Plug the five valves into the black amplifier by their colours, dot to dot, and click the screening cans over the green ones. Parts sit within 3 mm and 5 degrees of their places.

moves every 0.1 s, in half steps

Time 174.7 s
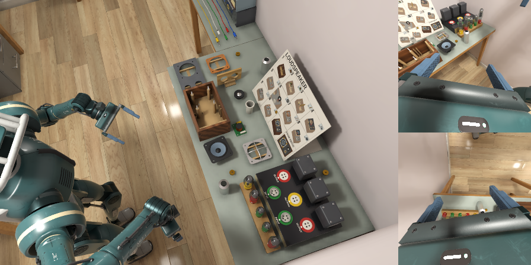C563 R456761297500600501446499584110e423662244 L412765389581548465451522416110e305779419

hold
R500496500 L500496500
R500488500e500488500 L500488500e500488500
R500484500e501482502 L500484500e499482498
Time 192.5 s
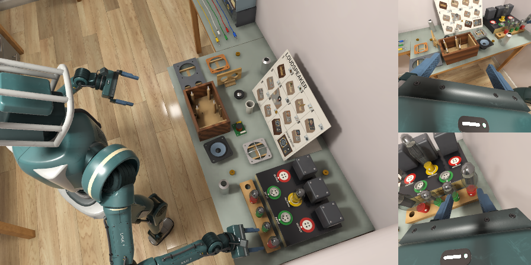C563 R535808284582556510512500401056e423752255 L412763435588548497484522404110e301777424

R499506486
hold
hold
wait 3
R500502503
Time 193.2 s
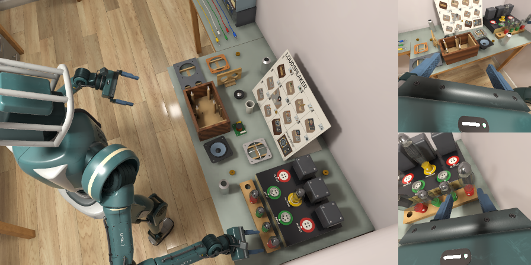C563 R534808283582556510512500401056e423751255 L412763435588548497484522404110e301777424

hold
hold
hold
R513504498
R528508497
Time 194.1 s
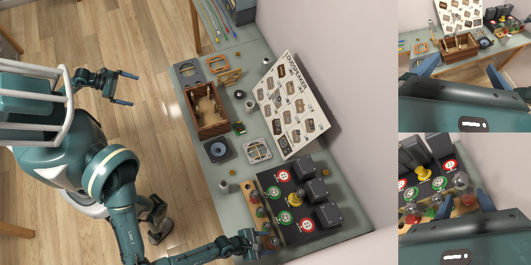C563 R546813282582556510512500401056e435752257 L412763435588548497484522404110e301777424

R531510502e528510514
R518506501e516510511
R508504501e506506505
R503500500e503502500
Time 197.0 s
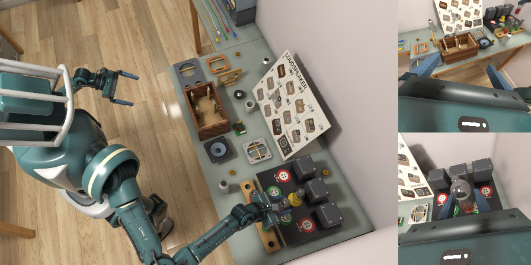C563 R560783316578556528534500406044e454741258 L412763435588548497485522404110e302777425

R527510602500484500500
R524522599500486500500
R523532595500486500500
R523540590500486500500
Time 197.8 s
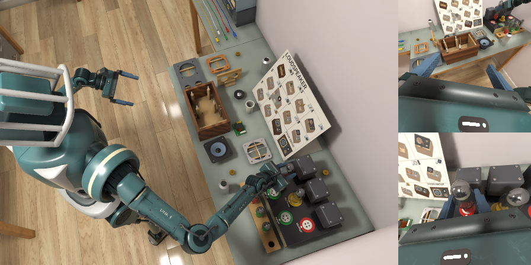C563 R571798353571556543551500414044e479743280 L412763435588548497485522404110e302777425

R505522526500496500500
R500512513
R499504506500498500500
hold
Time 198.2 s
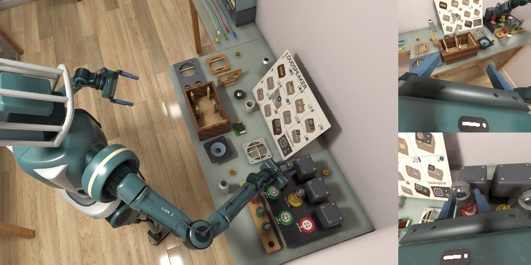C563 R571800356571556543552500415044e480745284 L412763435588548497485522404110e302777425

hold
R499502498
R499504498
R499506498
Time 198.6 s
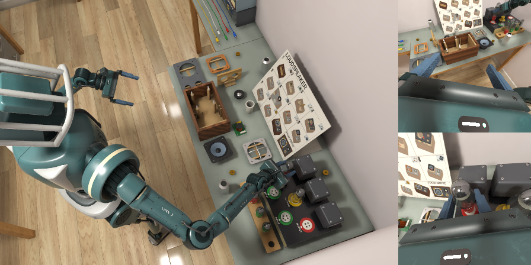C563 R571800356571556544553500415044e480745284 L412763435588548497484522404110e302777425

R497510500
R497514500498498501500
R499518498
R500518500500500500500
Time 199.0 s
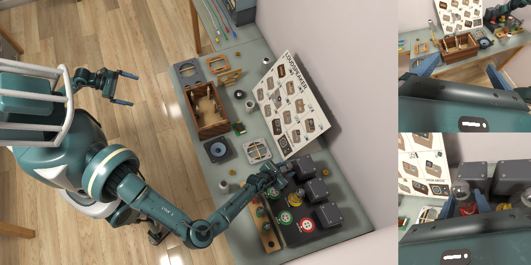C563 R571803355570556544553499415044e480746284 L412763435588548497484522404110e302777425

R498526501
R498532501
R498536501
R496540498
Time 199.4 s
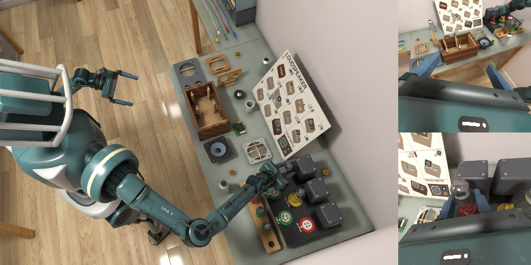C563 R571805356571555544553499415044e479749286 L412762435588547497485522404110e301777425

R496544498
hold
hold
hold
R496532498e496510505
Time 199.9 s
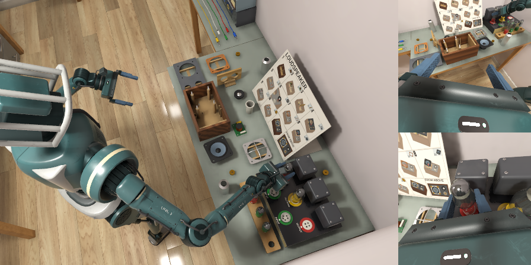C563 R571806356572554544553499415044e478750286 L412762435588547497485522404110e301777424

R496528498
R496518498
R496510498
R496504498
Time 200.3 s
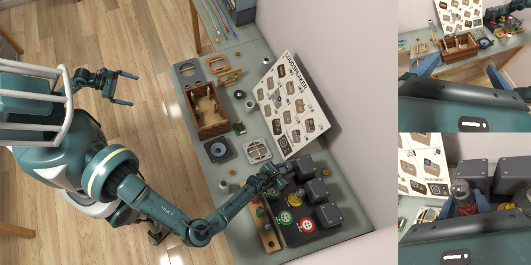C563 R571806356571555544553499415044e478750286 L412763435588548497485522404110e301777425

R497500500
hold
hold
R497500500501500502512
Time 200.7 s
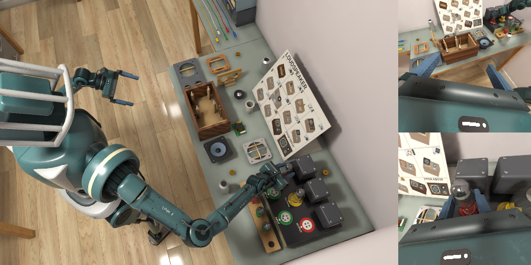C563 R571806356570556544553500415044e479749286 L412763435588548497484522404110e302777425

hold
hold
hold
R496496498
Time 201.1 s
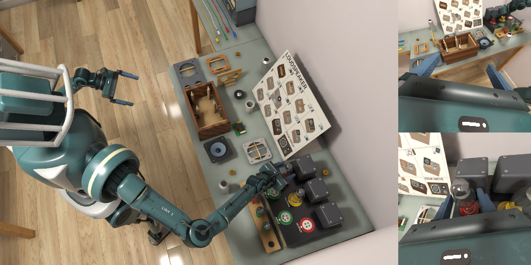C563 R571806356570556544553500415056e479749285 L412762435588548497484522404110e302777425

R487488492
R468478481
R450464470500502500500
R437456462500504500500e457482435
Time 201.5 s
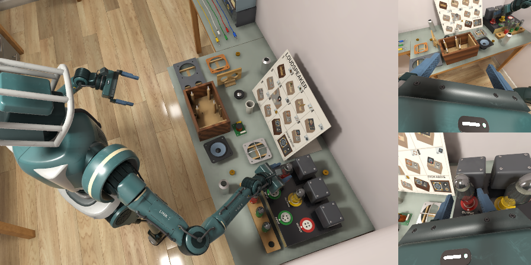C563 R566802353570556544553500415056e475745278 L412763435588548497484522404110e302777425

R429456458500506500500e444492435
R425462453500508500500e431504437
R422472449500508500500e418514444
R419486445502510499500
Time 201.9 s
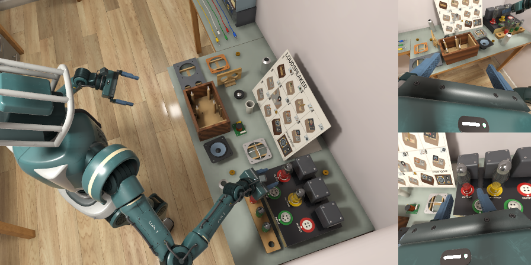C563 R551793343572556540549500413056e461745265 L412763435588548497484522404110e302777425

R421500444502510499500
R423516447500510500500
R431534454500510500500
R441552461503510500500
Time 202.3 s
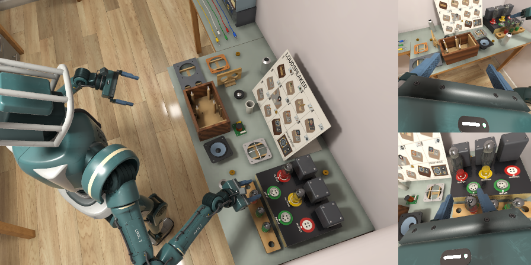C563 R534794331575556535542499409056e441750258 L412763435588548497484522404110e301777425

R452564466503508500500
R464560475500506500500e435540513
R475544484500504500500
R487524492
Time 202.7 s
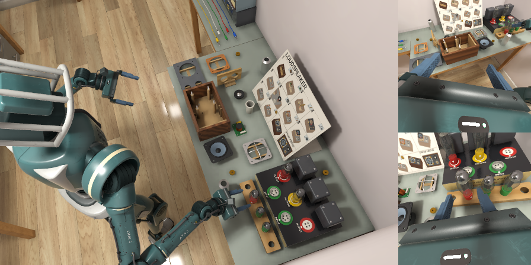C563 R524807325577556531537500407056e427758260 L412763435588548497484522404110e302777425

R493512498
hold
R500500500
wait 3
R502498499
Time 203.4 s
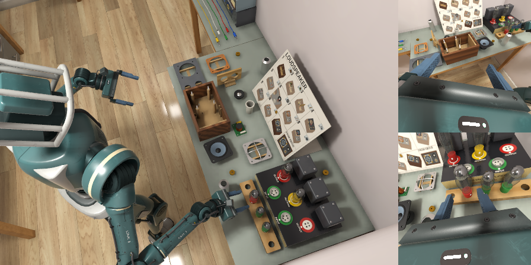C563 R523809324577556531537500407056e426759260 L412763435588548497484522404110e302777425

hold
hold
hold
R509506506
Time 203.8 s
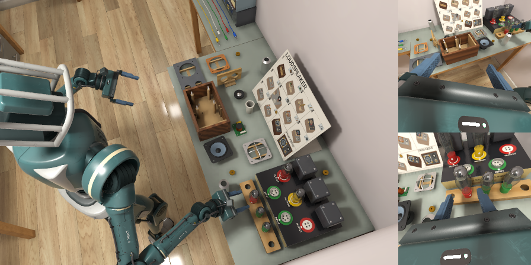C563 R523808324577556531537500407056e426758260 L412763435588548497484522404110e302777425

R522510509
R538518514
R549522518498500501500
R547520520
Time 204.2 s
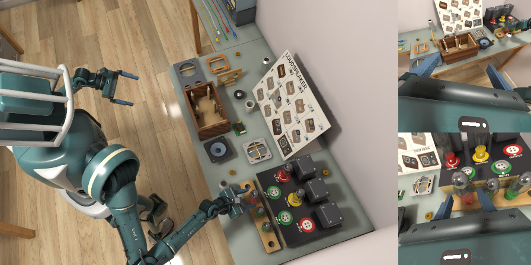C563 R532812327577556530537500407056e433761263 L412763435588548497485522404110e302777425

R539516516
R526510511
R515506506
R507502502
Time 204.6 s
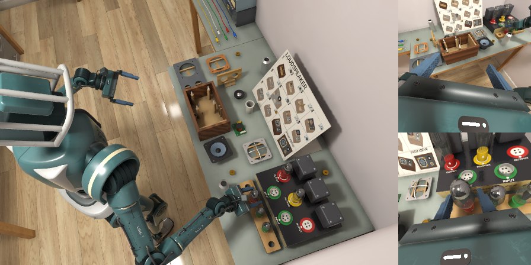C563 R537815330577556530537500407056e440763266 L412763435588548497485522404110e302777425

hold
hold
R500500500500502500467
hold
R500500500500500500500
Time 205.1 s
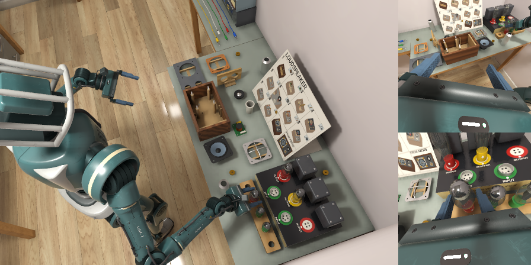C563 R537815330577557530536500407047e440763266 L412763435588548497484522404110e302777425

hold
hold
hold
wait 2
R500488500
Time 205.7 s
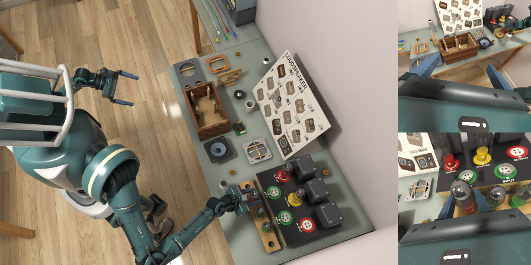C563 R537814329577557530536500407044e440763266 L412763435588548497484522404110e302777425

R502470499
R506446495500504500500e506482488
R516428491500512500500
R537426480500520500500
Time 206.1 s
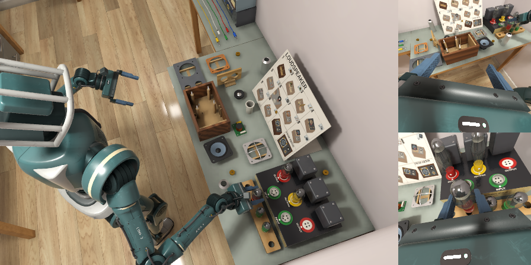C563 R539802328578557526531500405044e441759264 L412762435588548497484522404110e302777425

R559436469499528498500
R580458457499534498500
R594478449500536500500e550516537
R601492445500536500500
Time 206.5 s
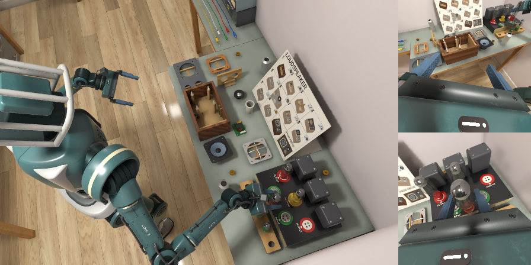C563 R556794318582557506507500400044e451760268 L412763435588548497485522404110e302777425

R603500443499536498500
R603506443499538498500
R601510442499536498500
R593514448499532498500e560502567
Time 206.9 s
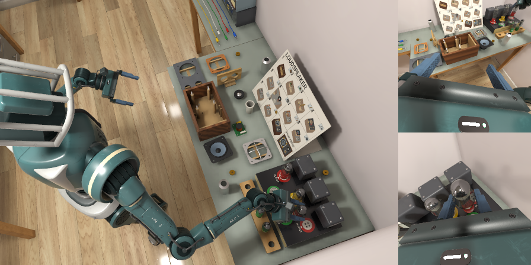C563 R578796306581556484480500402044e465760280 L412763435588548497485522404110e302777425

R578516457499528498500
R550514470499520498500
R527510482499510498500
R511506494
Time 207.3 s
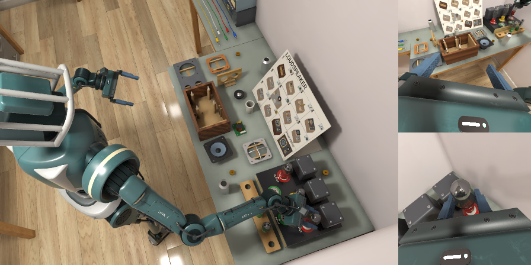C563 R587799301578556474468500405044e473760290 L412763435588548497485522404110e302777425

hold
R500500500500500500500
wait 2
R498502501
R498504501
R497506500
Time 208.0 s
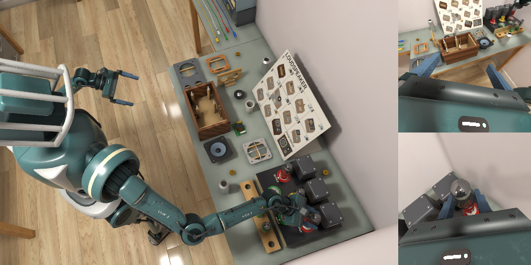C563 R587800301579556474468500405044e473760291 L412763435588548497484522404110e302777425

R496508498500502500500
R497510500
R500512500
R500516500501500502500
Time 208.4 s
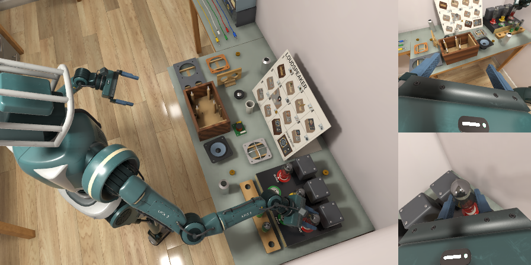C563 R586802300578556473467500406044e473761291 L412763435588548497484522404110e302777425

R500520500
R500522500
R498526501
R500532503
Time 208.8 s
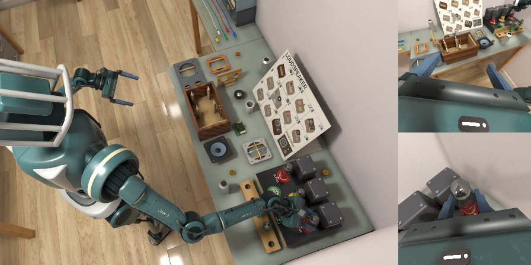C563 R586805300578556473467500405044e473762293 L412762435588548497485522404110e302777425

R500536503
R498538501
R498542501
hold
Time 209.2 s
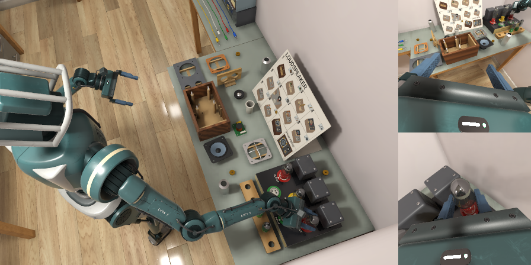C563 R587807300579555473468499405044e473762294 L412762435588547497485522404110e302777425

hold
hold
R497526502
R497518502
R500508503
